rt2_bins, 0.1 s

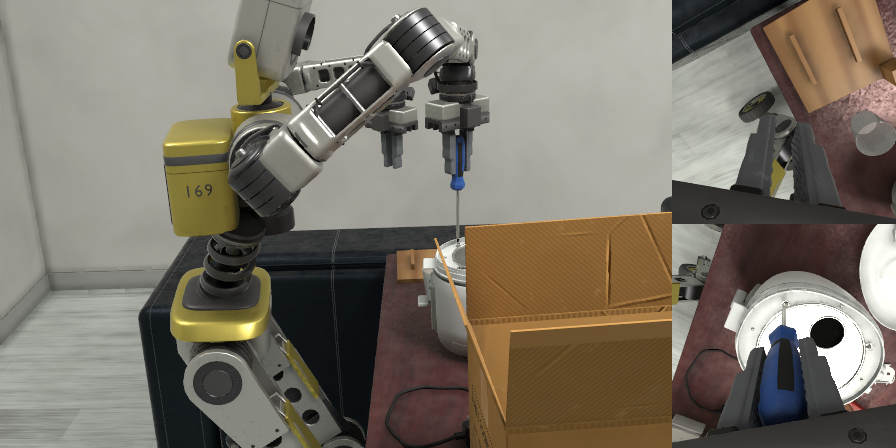R 378 47 325, -3 -2 -100, 85 53 -3, 24. L 290 391 243, -1 0 -100, 69 -73 0, 15. Base. Camera 128 -1618 817, 1 94 -33, 100 -4 -7

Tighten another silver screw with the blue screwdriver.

0 128 127 128 129 128 169 255 128 128 128 128 128 128 221 128 128 128
